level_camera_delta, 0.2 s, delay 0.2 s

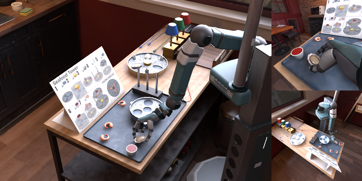R 17 1138 1147, -26 71 -66, -93 0 36, 30, tips 15 15 124, 15 77 125, 7 44 71. Base. Camera 2016, 0 60 80, 100 1 0

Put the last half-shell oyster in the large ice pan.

R504437525499504500485t501507499i501494499m500500496 B500500500
